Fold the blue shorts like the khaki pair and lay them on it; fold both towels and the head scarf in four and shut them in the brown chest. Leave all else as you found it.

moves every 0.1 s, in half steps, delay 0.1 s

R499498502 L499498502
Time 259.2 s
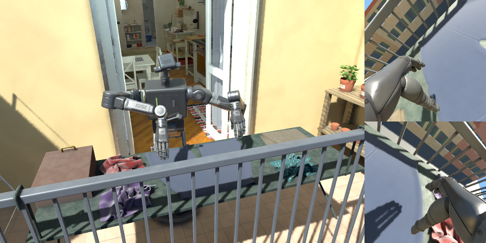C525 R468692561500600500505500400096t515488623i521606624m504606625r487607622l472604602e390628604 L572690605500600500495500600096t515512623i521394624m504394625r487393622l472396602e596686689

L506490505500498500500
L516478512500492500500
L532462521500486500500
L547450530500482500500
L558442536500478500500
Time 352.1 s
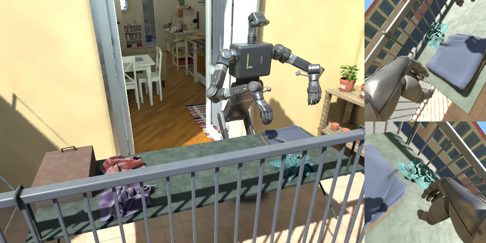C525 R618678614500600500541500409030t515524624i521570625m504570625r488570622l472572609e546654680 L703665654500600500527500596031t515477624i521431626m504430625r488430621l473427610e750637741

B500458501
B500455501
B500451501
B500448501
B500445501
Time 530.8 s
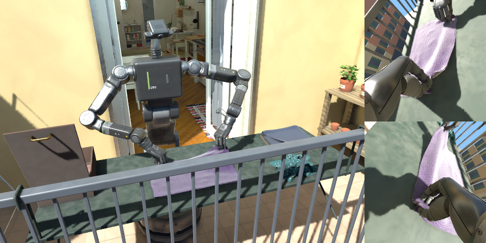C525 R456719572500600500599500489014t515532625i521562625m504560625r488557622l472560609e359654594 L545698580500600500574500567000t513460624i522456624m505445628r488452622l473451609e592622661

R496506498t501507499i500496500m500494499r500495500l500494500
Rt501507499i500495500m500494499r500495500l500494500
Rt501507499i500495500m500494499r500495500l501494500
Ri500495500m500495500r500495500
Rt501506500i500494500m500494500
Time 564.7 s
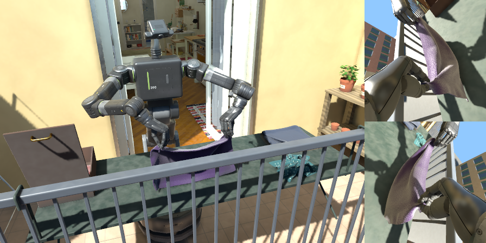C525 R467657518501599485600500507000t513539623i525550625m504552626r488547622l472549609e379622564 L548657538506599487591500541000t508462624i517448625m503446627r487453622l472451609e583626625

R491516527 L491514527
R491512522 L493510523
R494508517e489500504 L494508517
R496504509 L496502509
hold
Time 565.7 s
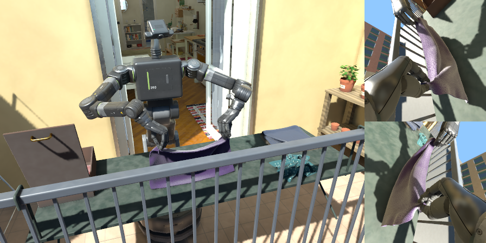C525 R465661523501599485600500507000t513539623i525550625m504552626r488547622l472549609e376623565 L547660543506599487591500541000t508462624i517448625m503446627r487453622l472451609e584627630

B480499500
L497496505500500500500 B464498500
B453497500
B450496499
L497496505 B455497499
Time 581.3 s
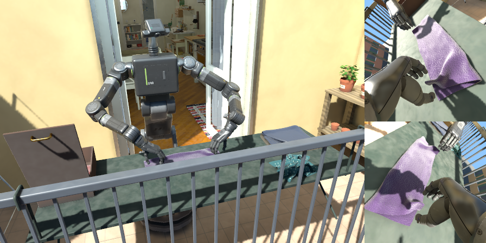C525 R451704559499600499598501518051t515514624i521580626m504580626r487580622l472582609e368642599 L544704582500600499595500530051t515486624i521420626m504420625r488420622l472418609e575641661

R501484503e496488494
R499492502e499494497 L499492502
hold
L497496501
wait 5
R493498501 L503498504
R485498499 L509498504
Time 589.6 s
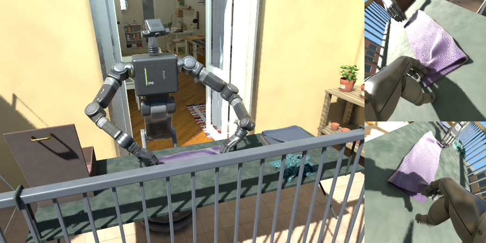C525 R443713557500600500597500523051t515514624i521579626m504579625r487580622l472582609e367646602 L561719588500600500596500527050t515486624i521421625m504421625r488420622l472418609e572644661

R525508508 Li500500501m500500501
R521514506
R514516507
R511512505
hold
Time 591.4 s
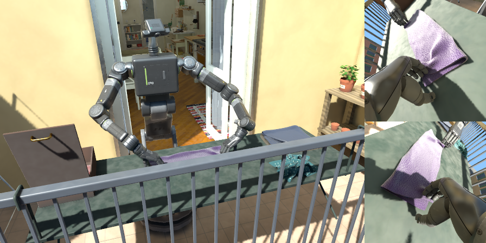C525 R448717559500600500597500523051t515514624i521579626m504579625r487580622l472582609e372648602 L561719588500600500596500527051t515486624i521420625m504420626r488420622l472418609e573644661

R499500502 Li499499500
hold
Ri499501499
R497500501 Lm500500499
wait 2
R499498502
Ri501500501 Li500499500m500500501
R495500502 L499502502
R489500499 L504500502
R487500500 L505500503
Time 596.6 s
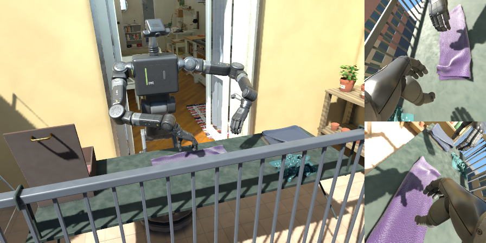C525 R500703586499600501597501523059t515510624i521584625m504584625r487585622l472587609e404649598 L574681598501600500568499574051t515486624i521421626m504420625r488420622l472418609e587614689

R513504506
hold
hold
hold
R497504501e501496498
R497512501
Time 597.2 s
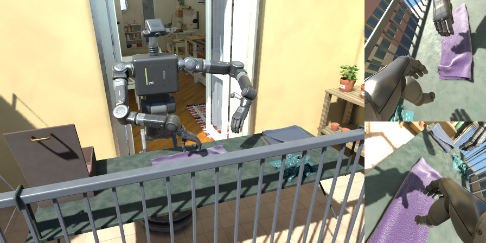C525 R503705587500600500597500523059t515510624i521584625m504584625r487585622l472587609e406650599 L574681599501600500566499575051t515486624i521421626m504420625r488420622l472418609e587613689

R498522499498498499500
R499528502
R499532502
R499532502500498500500
R499526502500496500500
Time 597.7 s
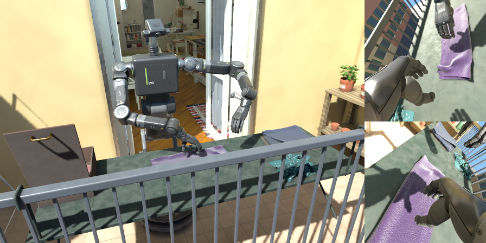C525 R503711587500600500597500524059t515510624i521584625m504584625r487585622l472587609e407652601 L574681599501600500566499575051t515486624i521421626m504420625r488420622l472418609e587613689

R499518502
hold
hold
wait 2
R498502499
R498504499
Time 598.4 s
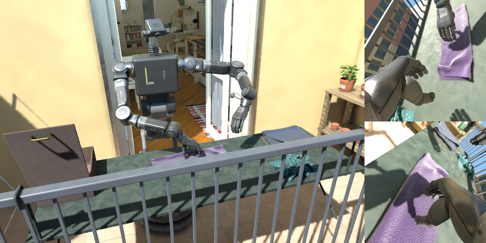C525 R503715587500600500597500526059t515510624i521584625m504584625r487585622l472587609e408653602 L574681599501600500566499575051t515486624i521421626m504420625r488420622l472418609e587613689

R499506502
R499506502
R499506502
R497504501
R497504501
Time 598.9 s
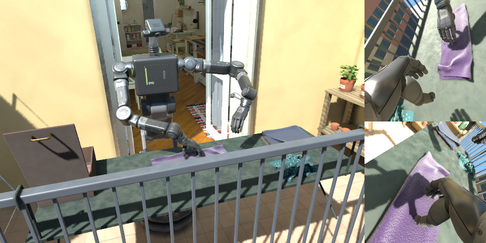C525 R504717587500600500597500526059t515510624i521584625m504584625r487585622l472587609e409653602 L574681599501600500566499575051t515486624i521421626m504420625r488420622l472418609e587613689

R497506501
R497506501
R497506501
R498506499
R498506499i500501500
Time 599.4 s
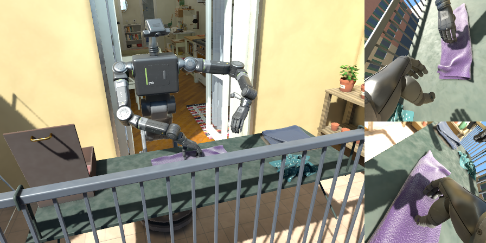C525 R504718587500600500597500526059t515510624i521584625m504584625r487585622l472587609e409654603 L574681599501600500566499575051t515486624i521421626m504420625r488420622l472418609e587613689

R497504501 L497498501
R497504501
hold
Rt500499500i500501501
R497504501500500500500
Rt500505500i500495500m500495500r500495500l500494500
hold
Rr500495500l500494500
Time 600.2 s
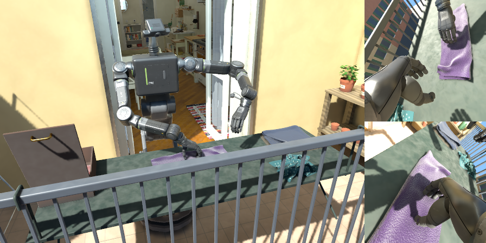C525 R504718587501600500597499526057t515510624i521582626m504582625r487583622l472583609e409654603 L574681599501600500566499575051t515486624i521421626m504420625r488420622l472418609e587613689

Rt500505500i500495500m500495500r500495500l500494500
R496506500i500495500r500495500l500494500
Rt500505500i500495500m500496500r500495500l500494500
Rt500505500i500495500m500496500r500495500l500494500
Ri500495500m500496500r500495500l500495500
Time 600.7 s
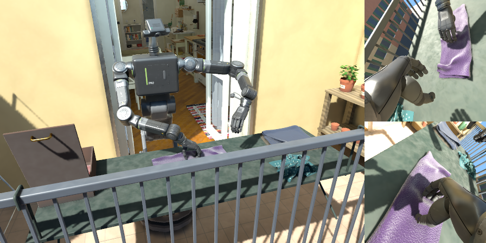C525 R504719587501600500597499526047t515514624i521576625m504577625r487575622l472574609e409654603 L574681599501600500566499575051t515486624i521421626m504420625r488420622l472418609e587613689

Rt500505500i500495500m500496500r500495500l500495500
Rt500505500i500495500m500496501r500495500l500495500
Rt500505500i500495500m500496501r500495500l500495500
Rt500506500i500495500m500496501r500495500l500495500
Rt500506500i500495500m500495500r500495500l500495500
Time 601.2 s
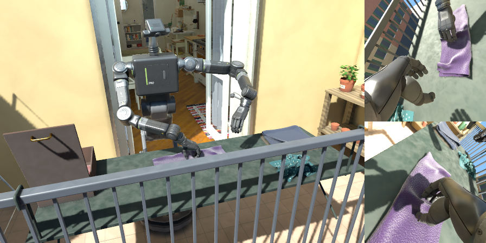C525 R504718587501600500597499526037t515519625i521570625m504571625r487568622l472566609e409654603 L574681599501600500566499575051t515486624i521421626m504420625r488420622l472418609e587613689

Rt500506500i500495500m500495500r500495500l500495500
Rt500506500i500495500m500495500r500495500l501495500
Rt500507500i500494500m500495500r500494500l501495500
Rt500507500i500494500m500495500r500494500l500495500
Rt500507500i500494500m500495500r500494500l500495500
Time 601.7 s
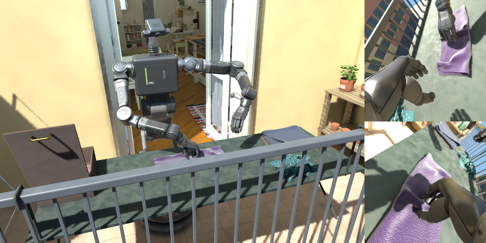C525 R504718587501600500597499526024t515525625i521563626m504564625r487560622l473559609e409654603 L574681599501600500566499575051t515486624i521421626m504420625r488420622l472418609e587613689

R496504500t500508499i500493499m500495500r500494500l500495500
Rt500504499i500493499m500495500r500494500l500495500
R496506500i500493499m500495500r500494499l500495500
Ri500494500m500494500r500493499l500495500
Ri500494500m500494500
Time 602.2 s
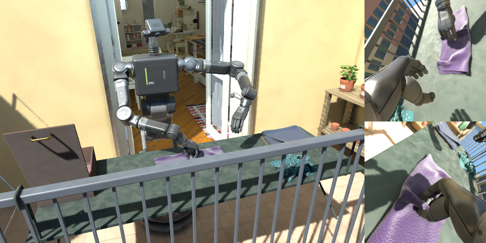C525 R504718587501600500597500526015t515527625i521556626m504558626r487552622l472551609e409654603 L574681599501600500566499575051t515486624i521421626m504420625r488420622l472418609e587613689

Ri500493499m500494499
Ri500492498m500493499
Rm500493499
Rt501507499i499497499m500498499
R496508500t502519496i499493497m500496497
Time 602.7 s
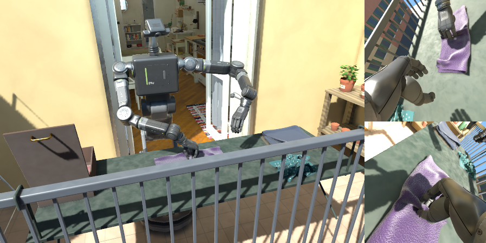C525 R504718587501600500597499526012t514524625i522550626m504552626r487548622l472549609e409654603 L574681599501600500566500575051t515486624i521421626m504420625r488420622l472418609e587613689

Rt503530491i498488495m500494496
R496506500t504536487i498483493m501491496
hold
Rm501491496
Rt505532488i499482492m500491496
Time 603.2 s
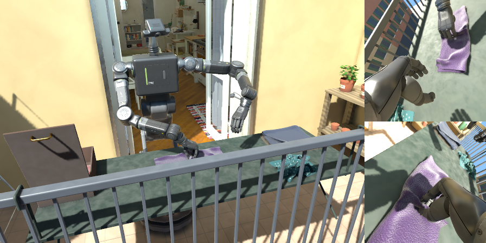C525 R504719587500600500597500526005t513530624i520550625m504552625r487548622l472549609e409654603 L574681599501600500566499575051t515486624i521421626m504420625r488420622l472418609e587613689

hold
Rm501491496
Rm501490496
hold
Rt506533487
hold
Ri498482492
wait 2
Rm502490495
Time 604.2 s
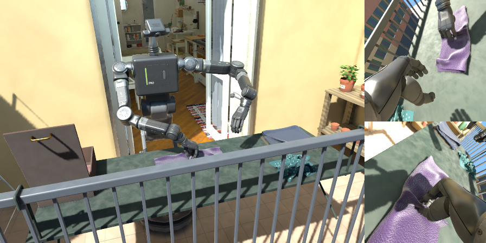C525 R504718587500600499597500526004t513531625i522549625m503550626r487548622l472549609e409654603 L574681599501600500566499575051t515486624i521421626m504420625r488420622l472418609e587613689

Rt505534487
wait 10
R496504500
hold
hold
hold
R497498501
R496488500
R497476501
R497466501
R497460501
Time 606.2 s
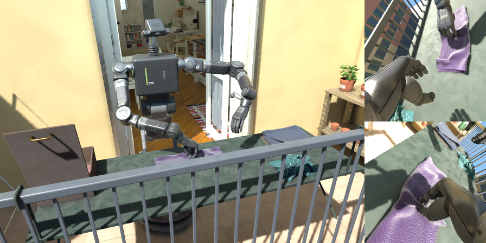C525 R504715587500600500597500526004t513531625i522549625m503551626r487548622l472549609e408653602 L574681599501600500566499575051t515486624i521421626m504420625r488420622l472418609e587613689

R497458501
R499458502
R497460501
R497460501
R497460501502500501500
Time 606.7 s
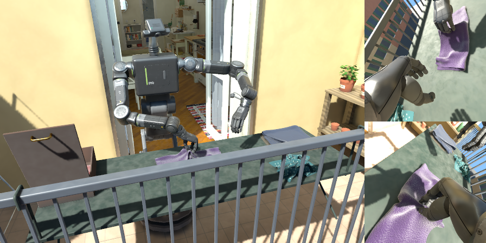C525 R503705587500600500597500526004t513531625i522549625m503551626r487548622l472549609e406650599 L574681599501600500566499575051t515486624i521421626m504420625r488420622l472418609e587613689

R497458501
R498458499
R497468501
R499476502
R497486501
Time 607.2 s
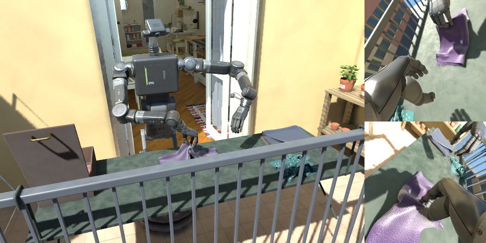C525 R503697587500600500597500526004t513531625i522549625m503551626r487548622l472549609e405647597 L574681599501600500566499575051t515486624i521421626m504420625r488420622l472418609e587613689

hold
hold
R499498502
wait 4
R497484501
R497470501
R497450501
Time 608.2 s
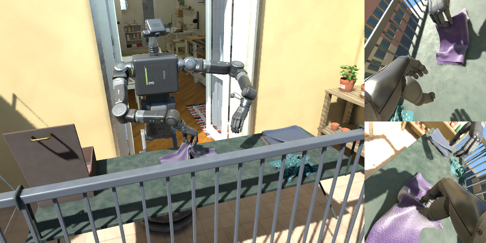C525 R503695587500600500597500526004t513531625i522549625m503551626r487548622l472549609e405646596 L574681599501600500566499575051t515486624i521421626m504420625r488420622l472418609e587613689

R497438501500502500500
R497428501e497466479
R497428501498502499500
R495428502498504499500
R495428502501506498500
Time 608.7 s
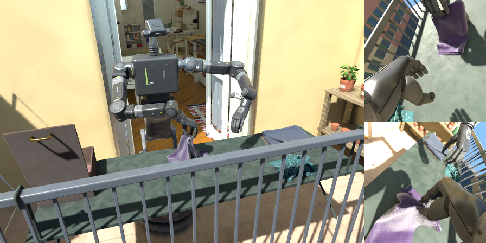C525 R503679587500600500597500524004t513531625i522549625m503551626r487548622l472549609e404639592 L574681599501600500566499575051t515486624i521421626m504420625r488420622l472418609e587613689

R488428501500510500500
R484430501500512500500
R476434499500514500500
R467440499502516501500
R454456497501522503500
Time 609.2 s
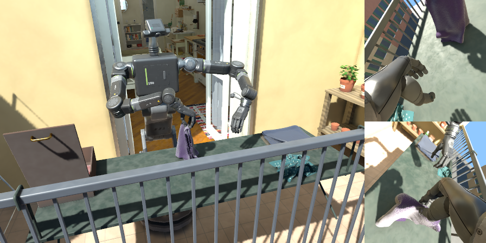C525 R500663587500600500599500515003t513531625i522549625m503551626r487548622l472548609e400632588 L574681599501600500566499575051t515486624i521421626m504420625r488420622l472418609e587613689

R444476497502528505500
R436492495502530505500
R433496496502528505500
R430496497501526507500
R430496497501524507500e442490505
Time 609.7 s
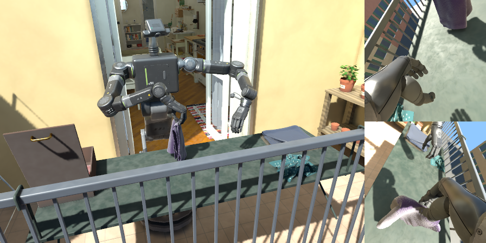C525 R485659585497600501600503492003t512531625i522548625m503551626r487548622l472548609e386631588 L574681599501600500566499575051t515486624i521421626m504420625r488420622l472418609e587613689

R430496497502524505500
R428498496502522505500
R430498497502520505500
R430498497502520505500
R430496497502522505500
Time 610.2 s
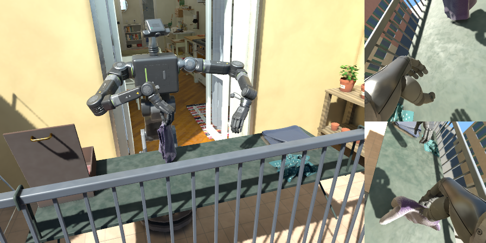C525 R468658584492600503596508473003t511531625i522548625m503551626r487549622l472548609e371630591 L574681599501600500566499575051t515486624i521421626m504420625r488420622l472418609e587613689

R428498496501522507500
R430498497499522506500
R430498497502522505500
R430498497503522504500
R430498497503522504500
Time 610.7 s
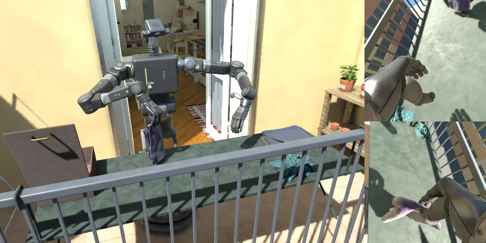C525 R451658583489599506589513455003t511531625i522548625m503551626r487549622l472548609e357628597 L574681599501600500566499575051t515486624i521421626m504420625r488420622l472418609e587613689

R428500496502524505500
R428500496504524506500
R430500497504524504500
R430500497504524504500t508534487
R429500498503524504500
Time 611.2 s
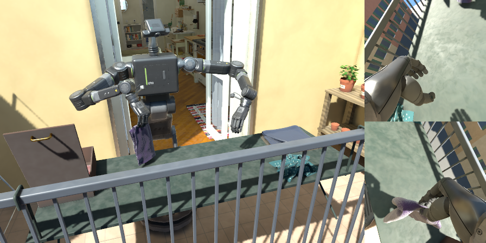C525 R434658582487599511577517439003t510531625i522547625m503551626r487549622l472548609e344625606 L574681599501600500566500575051t515486624i521421626m504420625r488420622l472418609e587613689

R428500497503524504500
R428502497504524504500m502489495
R428502496504524504500
R430502497504524504500
R432502497503524504500
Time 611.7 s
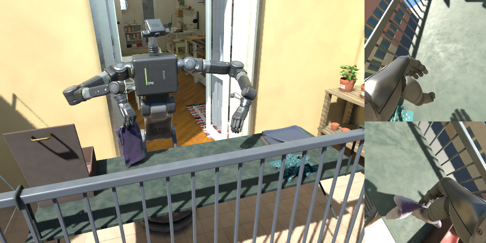C525 R417659582487598517563521425003t509531625i522547625m503550626r487549622l472548609e332620617 L574681599501600500566499575051t515486624i521421626m504420625r488420622l472418609e587613689

R443502498503520504500
R458500499503514504500
R476500499502508501500
hold
hold
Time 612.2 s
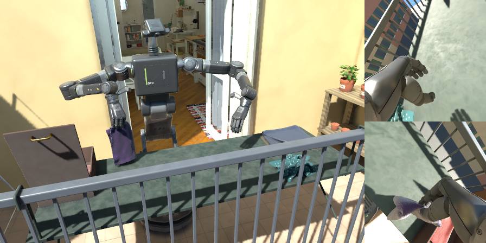C525 R406660582488597520552524418003t509531625i522547624m503550626r487549622l472548609e327616623 L573681599501600500566499575051t515486624i521421626m504420625r488420622l472418609e587613689

hold
hold
hold
R501500498
hold
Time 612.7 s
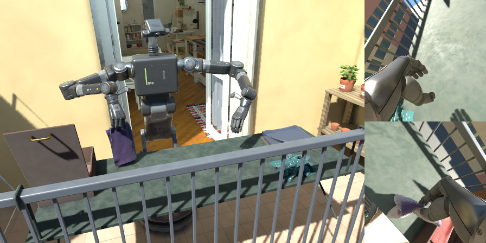C525 R406660582488597520552524418003t509531625i522547624m503550626r487549622l472548609e327617623 L573681599501600500566499575051t515486624i521421626m504420625r488420622l472418609e587613689

hold
R498498499
hold
hold
hold
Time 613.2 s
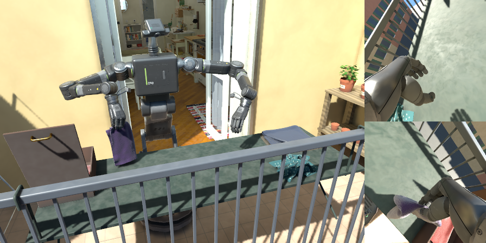C525 R406660581488597520552524418003t509531625i522547624m503550626r487549622l472548609e327617623 L573681599501600500566499575051t515486624i521421626m504420625r488420622l472418609e587613689

hold
hold
hold
hold
hold
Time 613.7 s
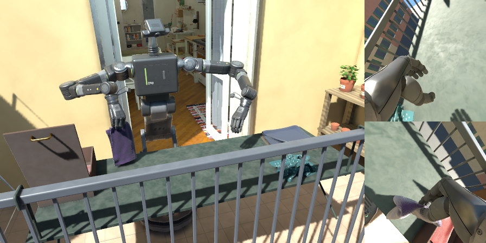C525 R406660581488597520552524418003t509531625i522547624m503550626r487549622l472548609e327617623 L573681599501600500566499575051t515486624i521421626m504420625r488420622l472418609e587613689

hold
hold
hold
hold
hold
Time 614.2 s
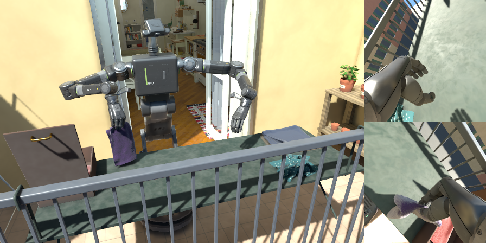C525 R406660581488597520552524418003t509531625i522547624m503550626r487549622l472548609e327617623 L573681599501600500566499575051t515486624i521421626m504420625r488420622l472418609e587613689

hold
hold
hold
hold
hold
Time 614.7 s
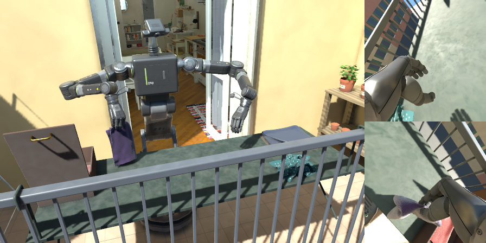C525 R406660581488597520552524418003t509531625i522547624m503550626r487549622l472548609e327617623 L573681599501600500566499575051t515486624i521421626m504420625r488420622l472418609e587613689

hold
hold
B499500499
B495499490
B488498474
B480496456
